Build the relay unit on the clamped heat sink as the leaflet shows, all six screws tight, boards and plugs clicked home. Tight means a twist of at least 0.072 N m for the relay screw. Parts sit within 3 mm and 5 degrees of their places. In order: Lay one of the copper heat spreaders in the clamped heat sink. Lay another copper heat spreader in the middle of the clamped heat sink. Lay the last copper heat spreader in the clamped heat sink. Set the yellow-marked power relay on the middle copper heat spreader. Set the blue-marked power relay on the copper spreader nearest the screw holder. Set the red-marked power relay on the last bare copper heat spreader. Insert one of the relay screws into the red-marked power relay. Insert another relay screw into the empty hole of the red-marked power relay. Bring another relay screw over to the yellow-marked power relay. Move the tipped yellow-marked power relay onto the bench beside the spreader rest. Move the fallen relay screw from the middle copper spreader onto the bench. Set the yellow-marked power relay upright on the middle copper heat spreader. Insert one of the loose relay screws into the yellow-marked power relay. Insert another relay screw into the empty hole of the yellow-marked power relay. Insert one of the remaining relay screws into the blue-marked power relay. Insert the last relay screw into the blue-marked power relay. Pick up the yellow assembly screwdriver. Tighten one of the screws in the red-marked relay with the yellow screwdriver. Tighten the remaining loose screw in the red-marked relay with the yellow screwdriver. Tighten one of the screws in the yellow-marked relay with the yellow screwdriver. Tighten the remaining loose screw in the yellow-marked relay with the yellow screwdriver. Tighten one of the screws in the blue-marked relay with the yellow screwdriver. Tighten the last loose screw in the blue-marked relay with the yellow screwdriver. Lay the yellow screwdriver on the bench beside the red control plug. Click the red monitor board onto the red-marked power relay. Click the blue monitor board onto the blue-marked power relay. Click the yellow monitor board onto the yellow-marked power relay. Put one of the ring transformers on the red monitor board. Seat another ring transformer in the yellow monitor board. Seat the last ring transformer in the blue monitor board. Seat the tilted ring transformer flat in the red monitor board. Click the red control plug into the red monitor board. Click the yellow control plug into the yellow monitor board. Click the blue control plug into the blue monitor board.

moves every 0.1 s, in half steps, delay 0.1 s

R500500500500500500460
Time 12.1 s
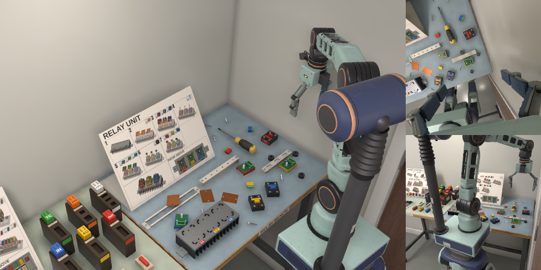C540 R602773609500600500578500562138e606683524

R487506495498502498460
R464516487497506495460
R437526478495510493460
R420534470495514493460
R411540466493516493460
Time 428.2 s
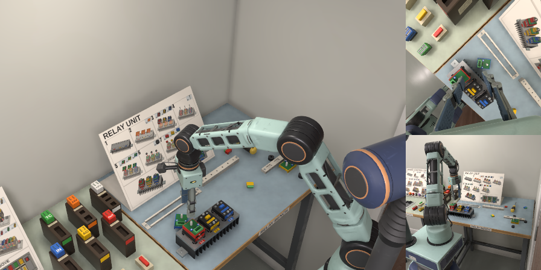C540 R498808523501600500476500597052e565700482

R493502513500572500500
R493502515502572500500e482510486
R493502515502574500500e480512486
R493500513500574500500e484512489
R495500515500574500500
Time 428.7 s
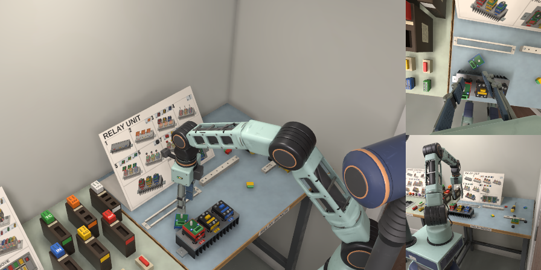C540 R497808527500600500543500590052e560703479

R493502515502574500500
R493502515502574500500
R493504515500574500500
R493510515500574502500
R495526513502570500500
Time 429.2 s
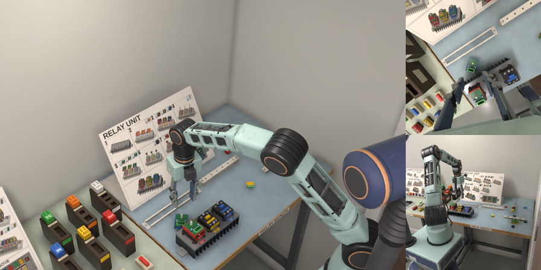C540 R495809531501600500591500541052e555707478

R496558511502558500500
R495584507500542500500
R499582506500522500500
R502560502500508500500e477526502
R500532498
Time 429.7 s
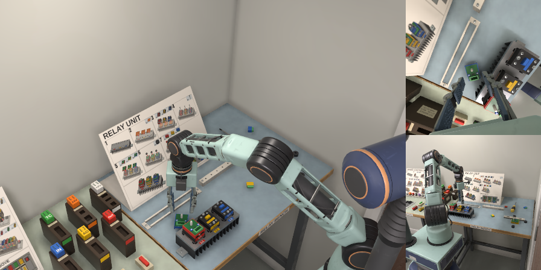C540 R494824534501600500600499496052e548715479

hold
R500500500
hold
hold
R500522502502500502500
R499542504
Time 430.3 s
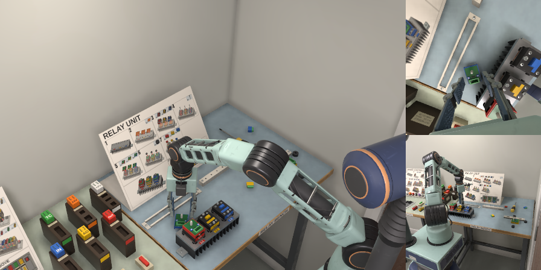C540 R494828534501600500600499495052e546717478

R500544502
R498534500
R500518500
hold
hold
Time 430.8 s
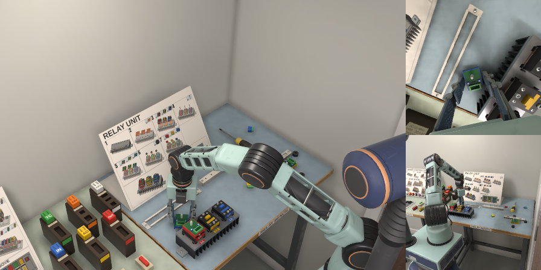C540 R493838534500600500600500495052e544721480

hold
R500500500500500500482
hold
hold
hold
hold
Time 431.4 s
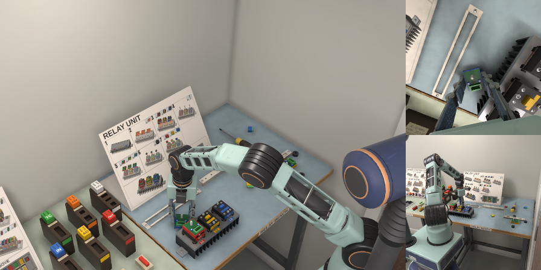C540 R493837534500600500600500495044e544720480

hold
hold
hold
R500476500
R503448505500494500500
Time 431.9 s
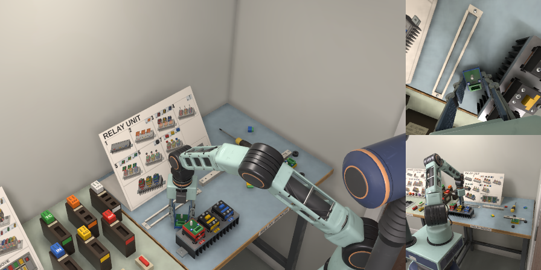C540 R494837534500600500600500495044e544720480

R512426521500472500500
R526420536498452500500
R548428534498442498500
R570438520500438498500
R586448498500444498500
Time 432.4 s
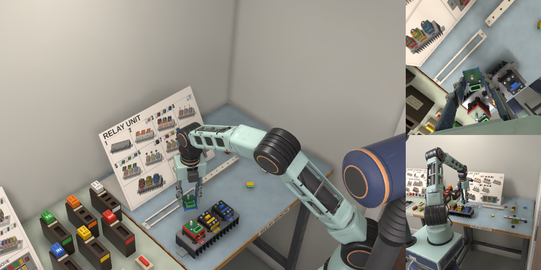C540 R501818541500600500595500531044e553711483

R595456484498450498500
R596472478498458498500
R592486475498462498500
R565510482500474498500
R532530490500486498500
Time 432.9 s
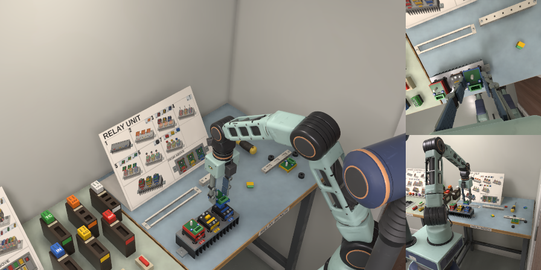C540 R526810536499600500574500567044e573695480

R511526496
hold
hold
hold
hold
R496508501e490506498
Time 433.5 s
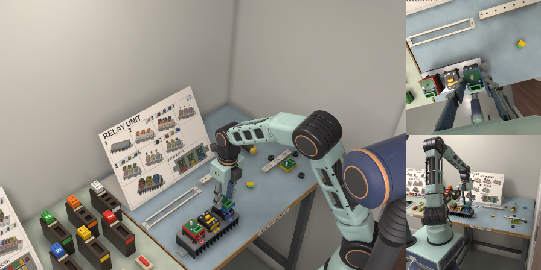C540 R528814536500600500571499570044e574694480

R494516501e484508499
R496520499
R498520500
R500520500
R500520500
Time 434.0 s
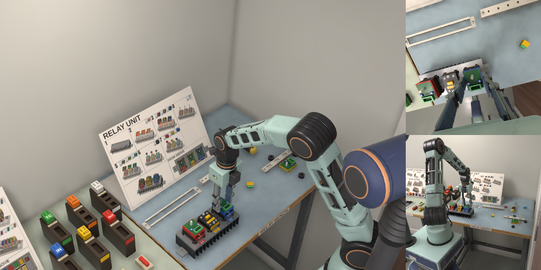C540 R528818536500600500571499570044e571696481

R500526500
R500532500
R500534500
hold
hold
R500524500
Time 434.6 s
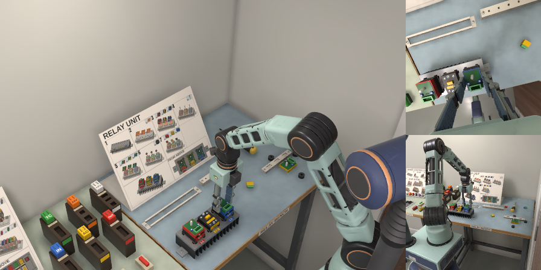C540 R528818536499600500571500570044e571696481

R500514500500500500500
R500506500
R500496500
hold
hold
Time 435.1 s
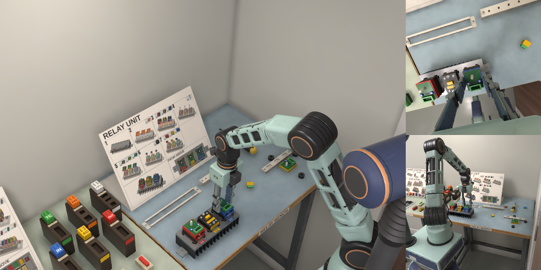C540 R528818536499600500571500570044e572696481

R500496500500500500526
hold
hold
hold
R500500500
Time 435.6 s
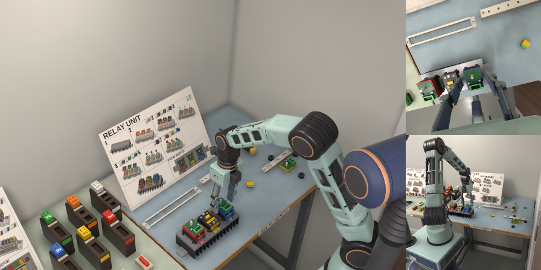C540 R528818536499600500571500570070e572695481

hold
hold
hold
R500476500
R501454504
R517444520498500500500
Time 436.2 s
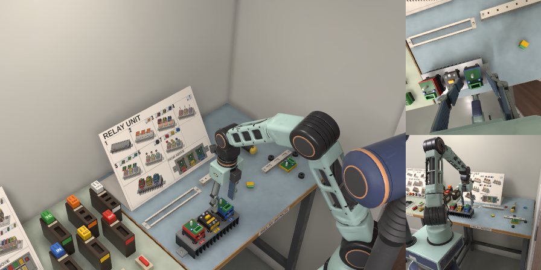C540 R528814536499600500571500570070e573695480

R535452539496500497500
R553478563495500495500
R563502575493500495500
R568518580493500493500
R568520580495500493500
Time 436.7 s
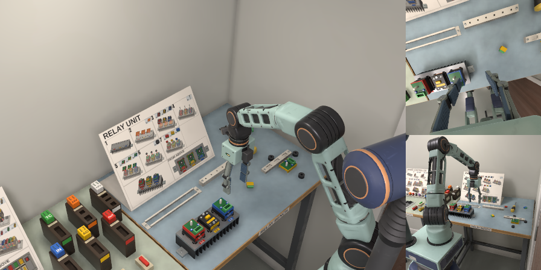C540 R540807550503600496571501570070e576694485

R566522578495500495500e485532554
R566522578495500495500
R566522578495498493500
R568520578495498493500
R566520578495500493500
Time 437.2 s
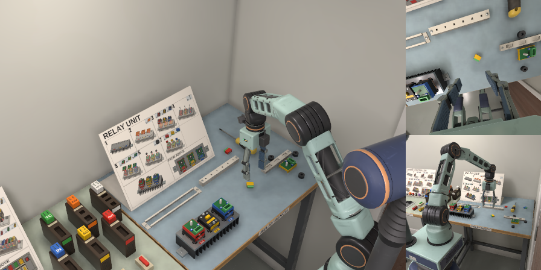C540 R558813572508599490571501571070e574703502

R568522580497500493500
R566522578497500495500
R567520576495500495500
R564522578495500493500
R564524578497500493500
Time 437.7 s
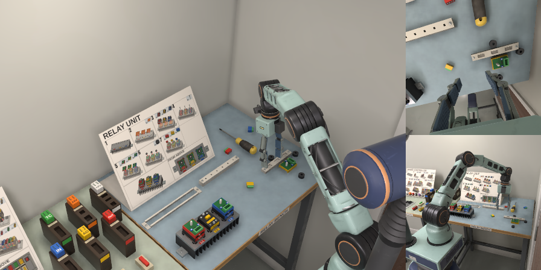C540 R576818593514598485571501570070e577717521

R565526576497498493500
R562528569497498495500
R542534545498500498500
R526534523500500498500
R509520508
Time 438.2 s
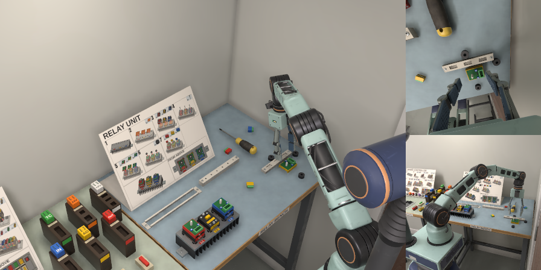C540 R590827610518597481571501571070e585736538

R502506502
hold
R498498500500500500500
hold
R500500500
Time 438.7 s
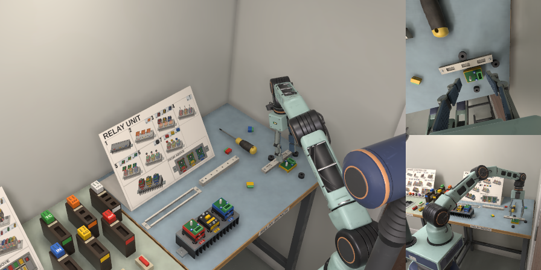C540 R591828611518597482571500571070e585738539

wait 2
R502524500
R502544498500502500500
R503550496e491520504
R503536496
R503518496
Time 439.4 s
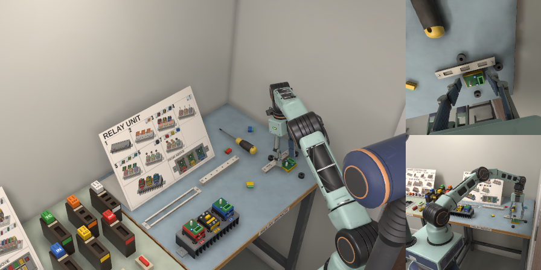C540 R591835611518597481571500570070e584741540

hold
R502500500
hold
R500500500500500500477
hold
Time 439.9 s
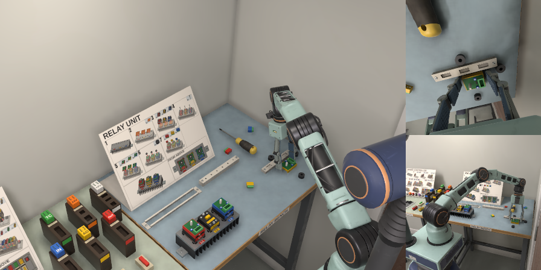C540 R592838610518597482571500570070e584742540

hold
hold
hold
hold
hold
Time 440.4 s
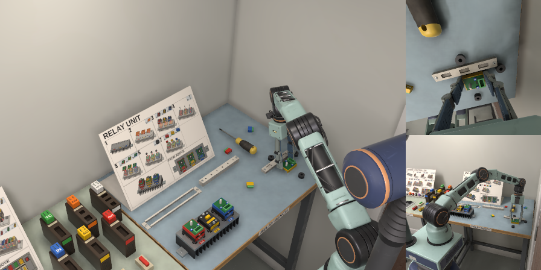C540 R592838610518597482571500570057e584742540

hold
R498474500
R495448495500502500500
R480428476500512500500
R462428456500524500500
R445442438500534500500
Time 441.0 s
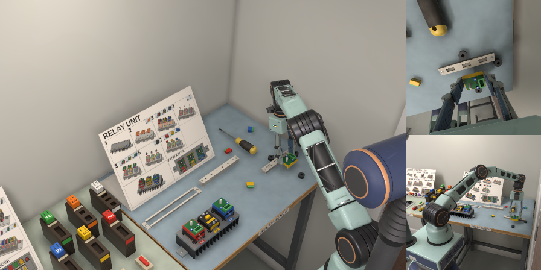C540 R590828608517597481574500567057e583736537

R437460427498540500500
R432472422498542500500
R430478421498544500500e464456444
R428480419498544500500
R430480419498542500500
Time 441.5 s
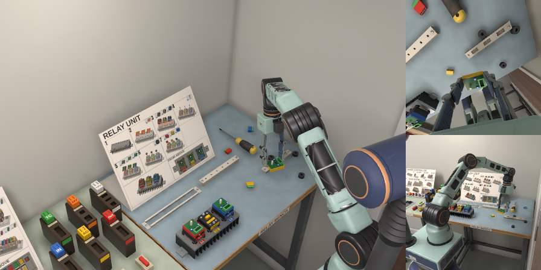C540 R573817588509597477593500536057e575720523

R430478421498544500500
R430478421498544500500
R428478419500544502500
R430480419500544502500
R428478419498544500500
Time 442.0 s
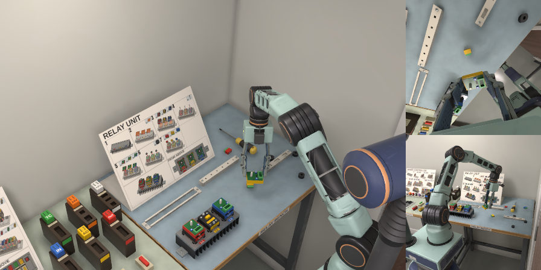C540 R554812566499597475600500496057e570708506

R428478421498542500500e493470433
R430480421500542500500
R430480419500544502500
R430480421500544502500
R432486422498544500500
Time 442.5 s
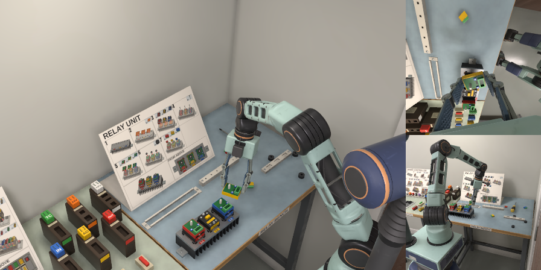C540 R535806544489597477590500456057e570698487

R433508426498542500500
R443532438500534500500
R465546461500522502500
R489546486
R498530498
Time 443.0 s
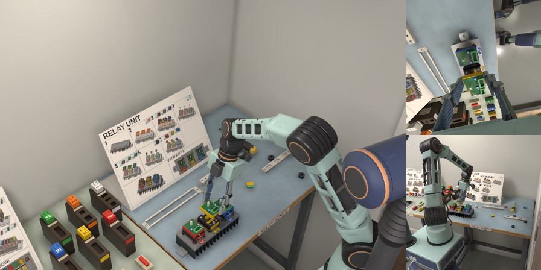C540 R520811526482597482571500429057e570695476

R500510500500500500500
hold
hold
hold
R498506502
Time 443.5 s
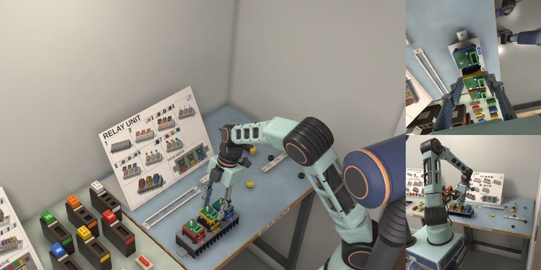C540 R520815526482597482570500429057e569697477

R496514501
R496520499
R498520500
R500520500e485510501
R500520498
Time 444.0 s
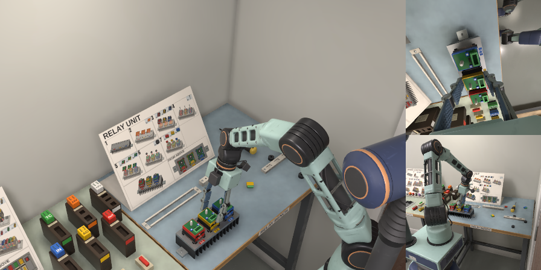C540 R519818526481597482570500429057e566698478

R498526498
R498532498
hold
R498532498
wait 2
R498522498
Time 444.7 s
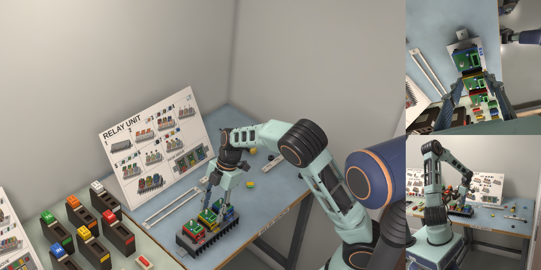C540 R519819526481596481570500429057e565699478

R498514498500500500500
R500504500
R500496500
hold
hold
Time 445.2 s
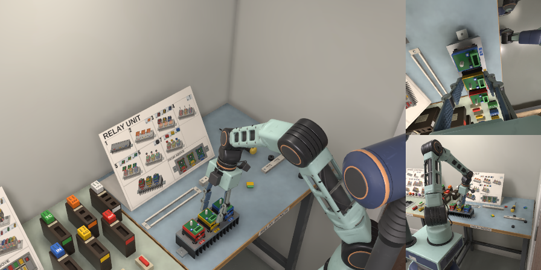C540 R519819526481596481570500429057e566699478

R500494500500500500513
hold
hold
hold
hold
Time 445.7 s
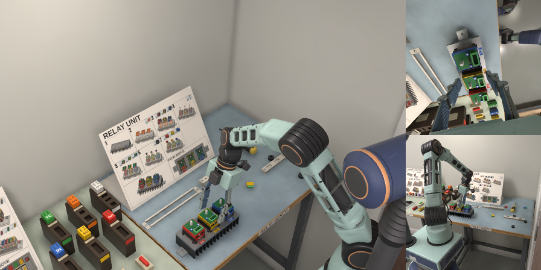C540 R519818526481596481570500429070e566698478

hold
R500498500
R500482500
R500464500
R500456500
R500462500
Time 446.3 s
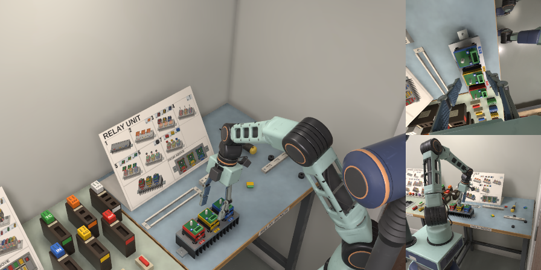C540 R519813526481596481570500429070e568697477

R500478500
hold
hold
R515492517500488500466
R534484535500474500500
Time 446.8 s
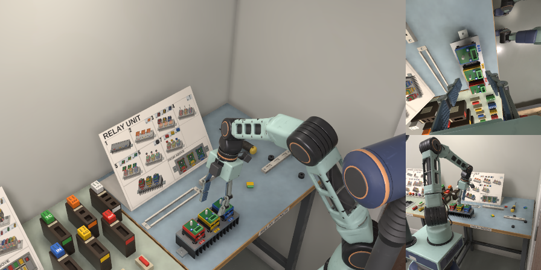C540 R519809526481596481571500430070e570695476

R552492557498460500500
R566506572498448500500
R572516581500442500500
R573518584500442500500e485534564
R572518581500442500500
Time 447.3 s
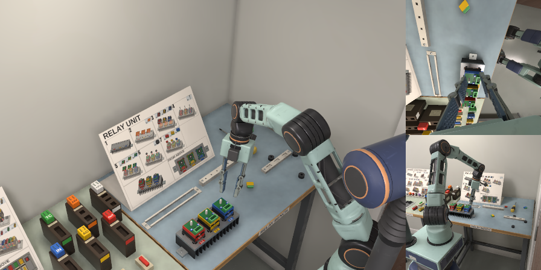C540 R535808544491596475594500466036e570699488

R573518584500440498500
R574518582502442500500
R574518580502442500500
R572516579500442500500
R572516581500440500500
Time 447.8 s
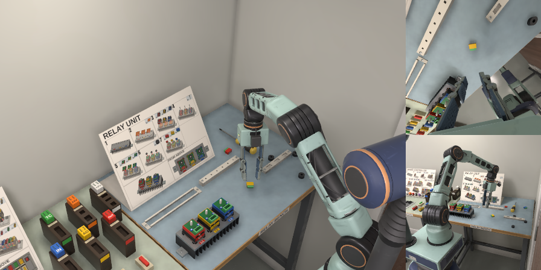C540 R555813567505596474598500521036e569709506

R571518583502442500500
R572518581502442498500e514534545
R573516584502440498500e516536546
R572516581502442500500e522532543
R573516584502440500500
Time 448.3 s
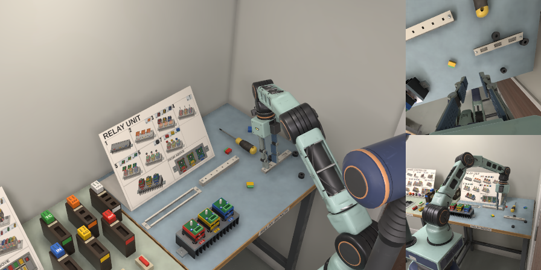C540 R574818590519596480572500569036e574719521

R573518584502440500500
R571518583502442500500
R572518581502442500500
R570520581502442500500
R563524573500448500500
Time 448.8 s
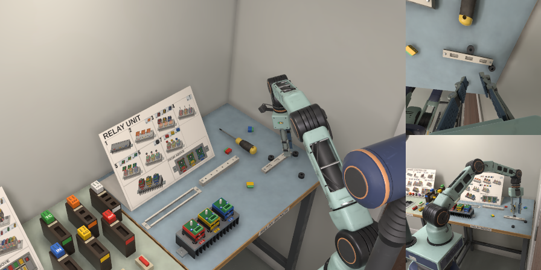C540 R594822612525597493525500597036e583728533

R547530552502464500500
R533532531502478500500
R514520513502490500500
hold
hold
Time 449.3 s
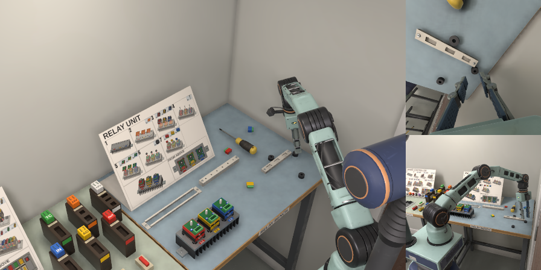C540 R603829623526597499501501600036e591735540

hold
hold
R500522508
R502542513
R504548509
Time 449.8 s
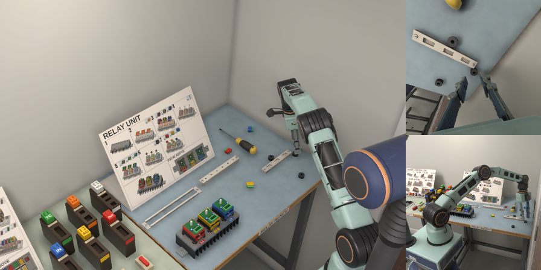C540 R603832624526597500501500600036e591736540

R506534503
R504518501
hold
hold
hold
R500500500500498500483
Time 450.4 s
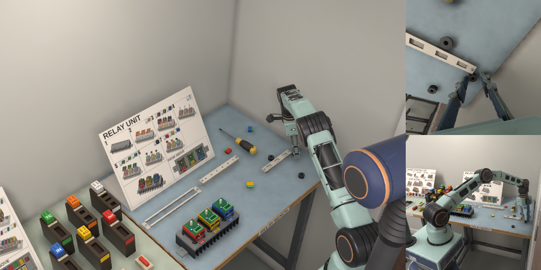C540 R604838624526597500501500600036e591741542

hold
hold
hold
hold
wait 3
R491478492500502500500
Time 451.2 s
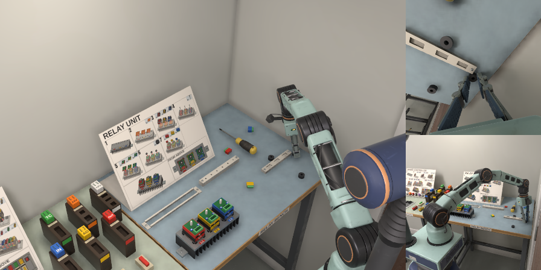C540 R604838625526597500500500600022e591741542

R481458480500504500500
R461454458500508500500e466450467
R443464438500514500500e453444456
R429468427500516498500
R429472425498516500500
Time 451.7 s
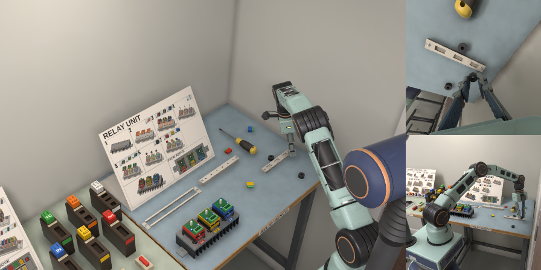C540 R596830616526597499507499600022e585731535

R427474423498516500500
R429476423498516500500
R426474420498516500500
R425474422498516500500
R425474422498516500500
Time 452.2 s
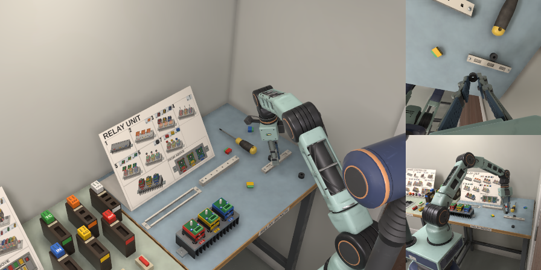C540 R577822595526597495521499598022e575718521

R427474423498518500500
R429474423500516502500
R427476423500516502500e477478449
R427474423498516500500
R425474422498516500500
